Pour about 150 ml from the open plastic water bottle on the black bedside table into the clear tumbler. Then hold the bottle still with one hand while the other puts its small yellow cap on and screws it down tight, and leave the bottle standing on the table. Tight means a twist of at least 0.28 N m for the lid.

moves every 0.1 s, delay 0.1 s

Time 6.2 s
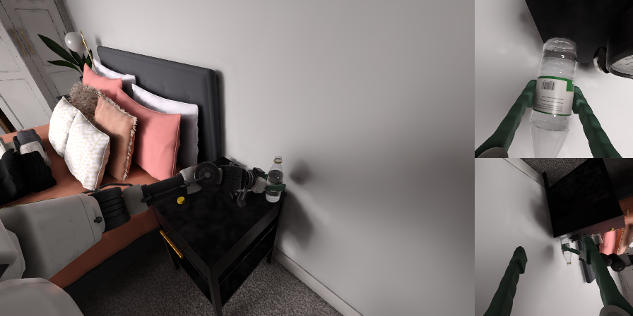C535 R587620272477555580403497474100e616607142 L543634401571552548443500582057e418597331

hold
hold
R495501503500499500500 L500496500e498496503
R489501507501498501500 L499492499
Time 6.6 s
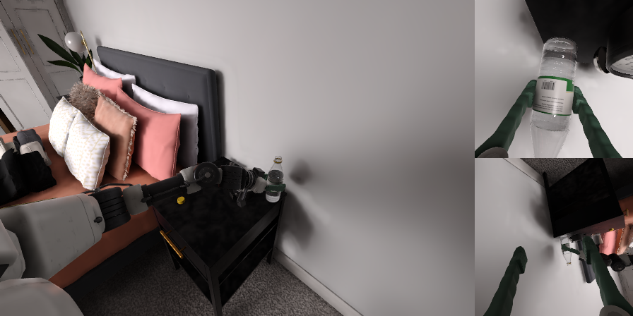C535 R586620272476555580404497474100e616607143 L543634401571552548444500583057e418596332

R480501514502497501500 L497482499
R471501519502496501500 L496473497
R464502523503495501500 L492465495
R460503526504494501500 L487464493499501500500
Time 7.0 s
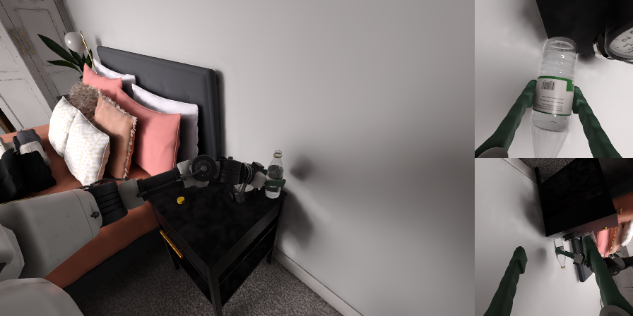C535 R574621280470551581405496468100e611615153 L541624399571552549443500582057e415592333

R457502527504493501500 L480466490498504499500
R457502528503493501500 L473471487496507499500e470478504
R457503528503494501500 L465478485494509499500e462475501
R457502527504494501500 L458484484492510498500e457475496
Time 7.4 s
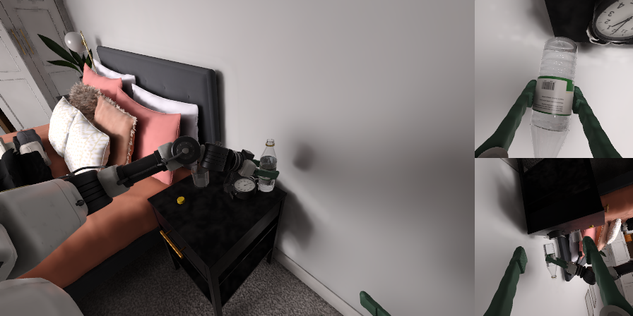C535 R554623293461546580409496458100e599624168 L529611394575553539451505587057e402584335

R456502527504493501500 L453493485490510497500e455478491
R457502528504493502500 L452500489489508496500e457480487
R458502528504494502500 L451509493487505494500e459483483
R458502527504494501500 L451514496486503493500
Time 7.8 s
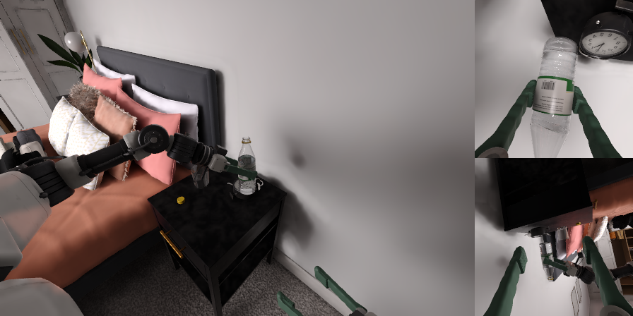C535 R535623305452540578414497449100e586630181 L509611388582553521462523589057e384575329

R457503527503494501500 L450516497485502493500
R458503527503494501500 L451517499485502493500
R458502527504494501500 L453518499485502493500
R458502527504494502500 L457517499485501493500
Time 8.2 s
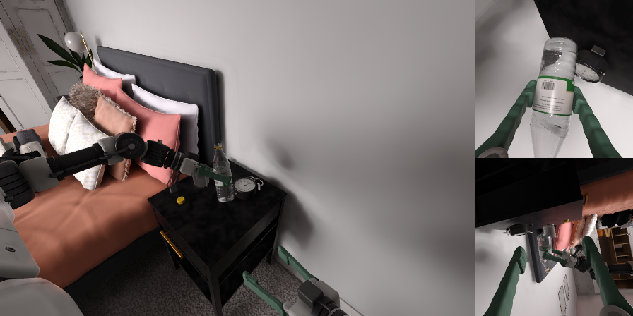C535 R513625318443535574421499439100e574631193 L485620387589545506470550581057e372570322

R462502524503494502500 L467515499485501494500
R469502520503495501500 L477515499484501494500
R479502514 L489513500484500494500
R487501508501499500500 L496511500484500495500
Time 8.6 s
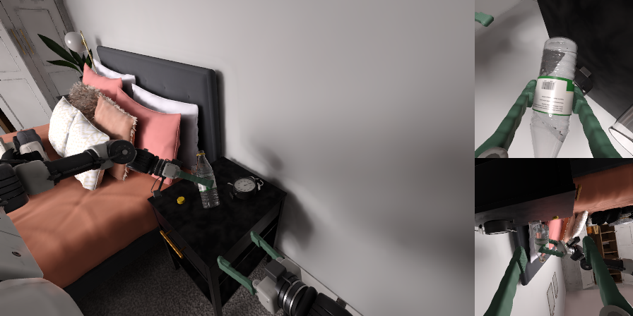C535 R501626326438532572424500435100e566630202 L476626387593537496475568569057e374573321

R495500503501499500500 L500509499485500495500
R499500501 L501507500486500495500
L501506500486500496500
L501504500487500496500
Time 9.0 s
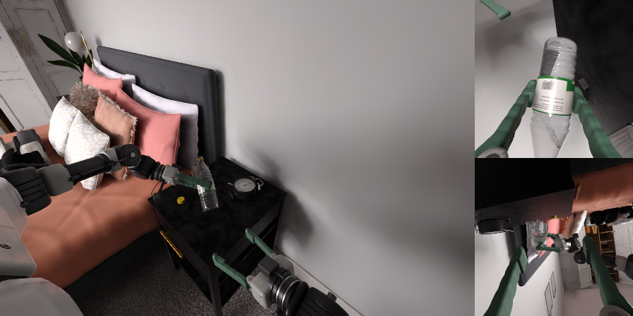C535 R500626327437531571425500434100e565630203 L476630387595528489482584551057e381577326

L501503499489500497500
L501503498490500497500
L501502498491500497500
L501501498493500498500
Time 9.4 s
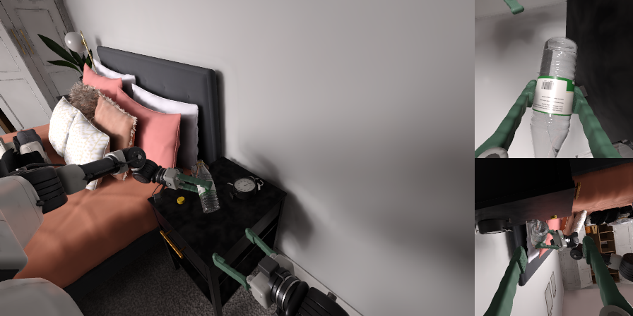C535 R500626327437531571425500434100e565630203 L477631386597520485487592537057e387579329

L500500498495500499500
L500500498497500499500
L500499499498500499500
L500499500
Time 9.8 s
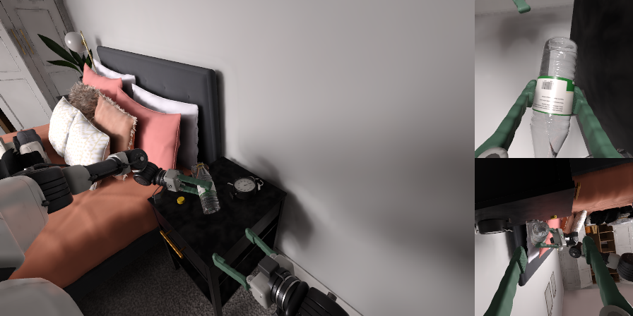C535 R500626327437531571425500434100e565630203 L477631386597518484488594532057e389579330

hold
hold
hold
hold
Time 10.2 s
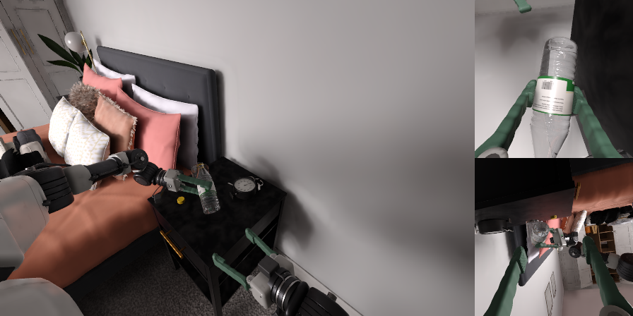C535 R500626327437531571425500434100e565630203 L477631386597517484488594532057e389579330

hold
hold
hold
hold
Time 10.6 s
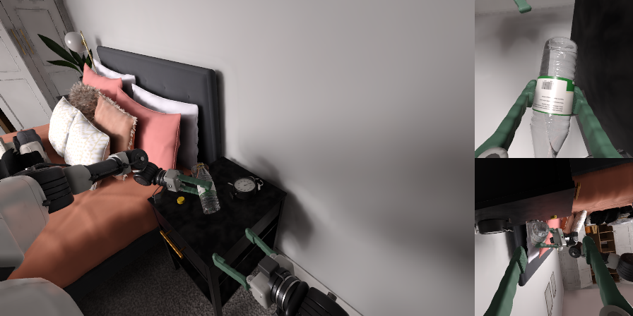C535 R500626327437531571425500434100e565630203 L477631386597518484488594532057e389579330

hold
hold
hold
L500498499497500499500
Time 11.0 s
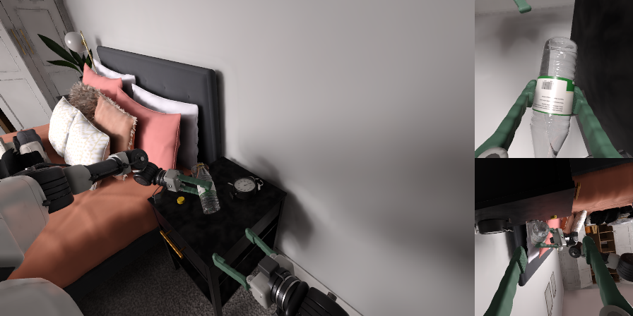C535 R500626327437531571425500434100e565630203 L477631386597518484488594532057e389579330

L501498498494500498500
L501498498494500498500
L500497499494500498500
L500497499494500497500
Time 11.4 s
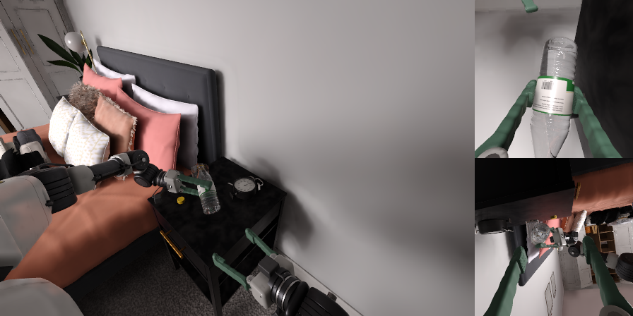C535 R500626327437531571425500434100e565630203 L477631385598512482492597522057e391579331

L501497499493500497500
L501497499493500498500
L500496499494500498500
L500495499495500498500
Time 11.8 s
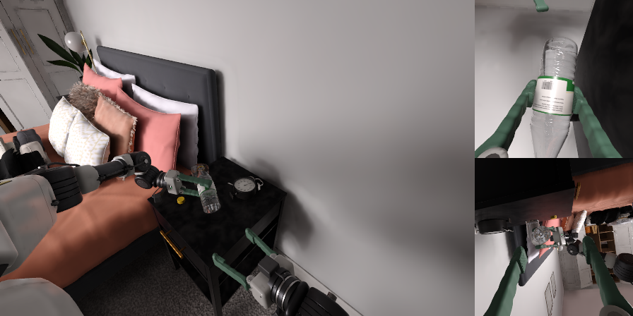C535 R500626327437531571425500434100e565630203 L477629385598507482496599513057e393580332

L500496500497500499500
L500497500498500500500
L500498500498500500500
hold
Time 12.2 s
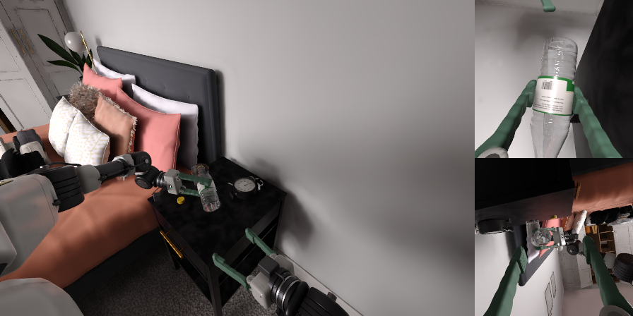C535 R500626327437531571425500434100e565630203 L477629385598506481496599510057e394580333

L500498500499500499500
hold
hold
L500498500499500500500
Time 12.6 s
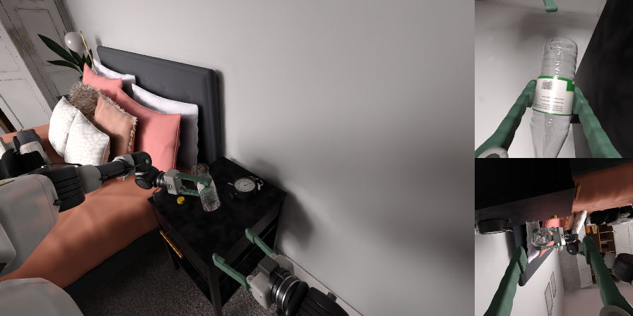C535 R500626327437531571425500434100e565630203 L477628385598505481497600509057e394580333

hold
L500498500499500499500
L500498499
L500498500499500500500
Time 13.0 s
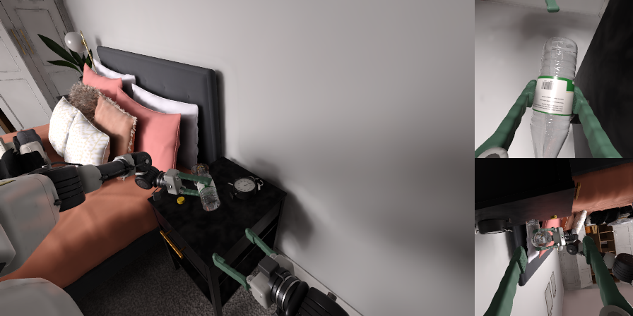C535 R500626327437531571425500434100e565630203 L477628384598504481498600507057e394580333

L500498500498500500500
L500498500
L500498500499500499500
L500498500499500499500
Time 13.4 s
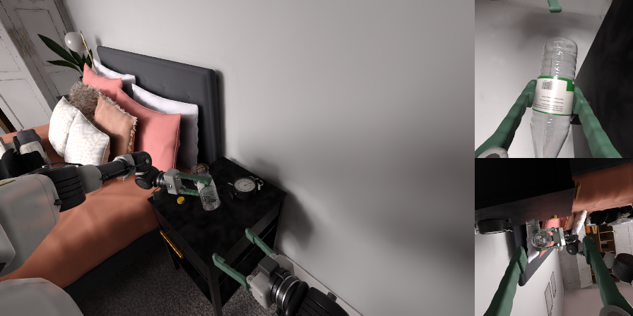C535 R500626327437531571425500434100e565630203 L477627385598503481498600505057e394580333

L500498500498500500500
hold
L500498500
L500498500499500499500
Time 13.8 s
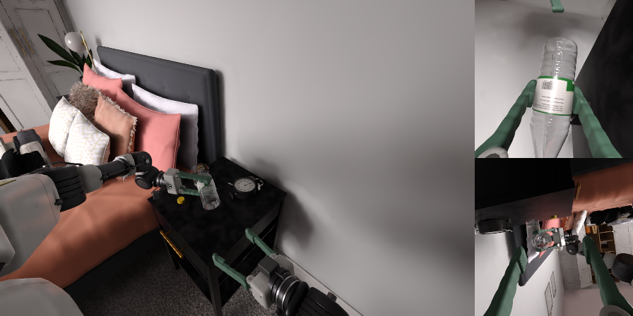C535 R500626327437531571425500434100e565630203 L477627385598502481498600503057e395580333

hold
hold
L500499499499500500500
L500498499
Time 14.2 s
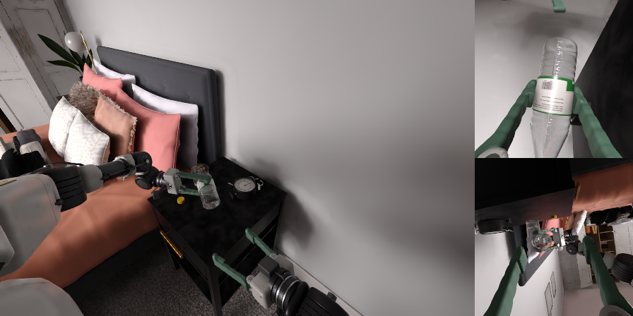C535 R500626327437531571425500434100e565630203 L477626385598501481499600502057e395580333

L500498500499500499500
hold
L501499500499500500500
hold
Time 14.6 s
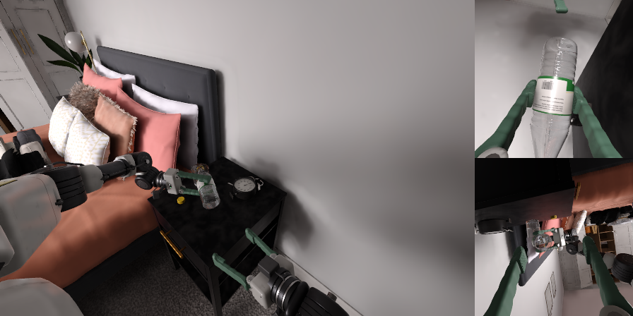C535 R500626327437531571425500434100e565630203 L477626385598500481500600501057e395580333

L500498500499500500500
hold
L500498500499500499500
hold
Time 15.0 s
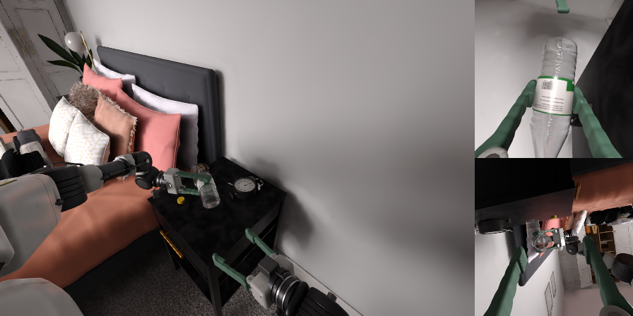C535 R500626327437531571425500434100e565630203 L477625385598499481500600499057e395580333

L500499500
L500498500499500500500
hold
L500501500501500501500
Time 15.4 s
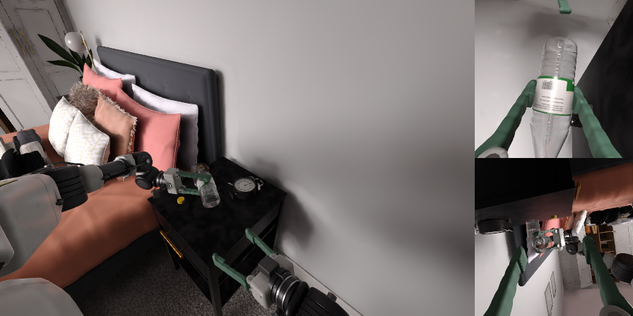C535 R500626327437531571425500434100e565630203 L477625385598499481501600498057e395580333

L500504500504500501500
L500508499508500502500
L500511499512500504500
L499510501514500505500
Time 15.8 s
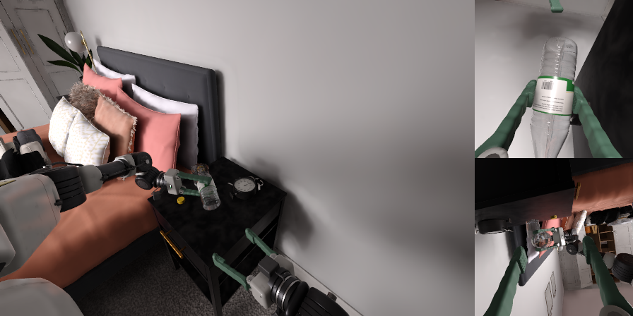C535 R500626327437531571425500434100e565630203 L477628384598505481497599510057e394580332

L499508502515500506500
L499505502513500505500
L499502502509500503500
L499501502508500503500
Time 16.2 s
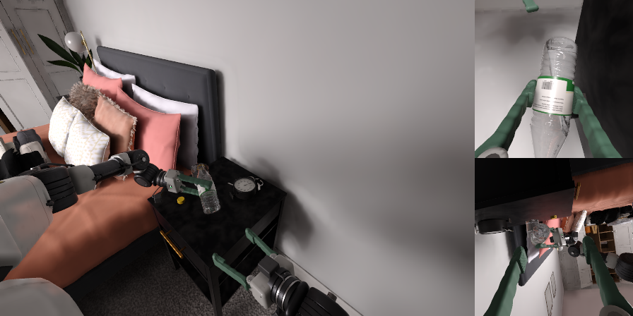C535 R500626327437531571425500434100e565630203 L477631385597515483490595528057e390579331

L499500502507500503500
L499500501504500501500
hold
hold
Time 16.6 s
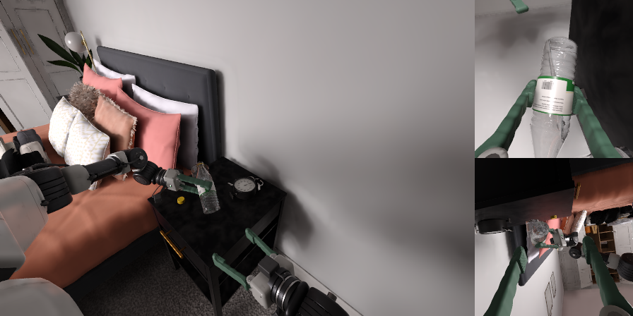C535 R500626327437531571425500434100e565630203 L477631386597519484487593535057e388579330

L500499500
hold
hold
hold
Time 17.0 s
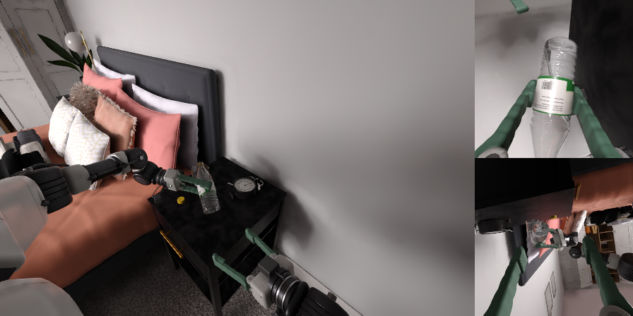C535 R500626327437531571425500434100e565630203 L477631386597519484487593535057e388579330

hold
hold
hold
hold
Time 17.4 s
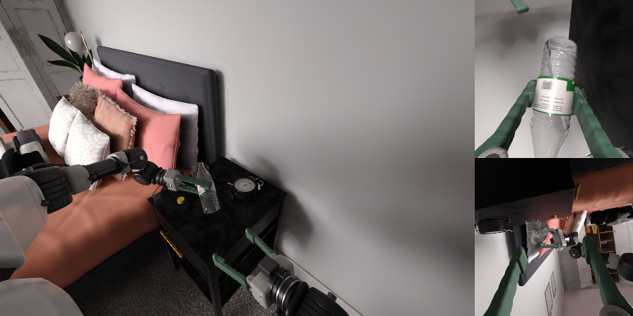C535 R500626327437531571425500434100e565630203 L477631386597519484487593535057e388579330

hold
hold
hold
hold
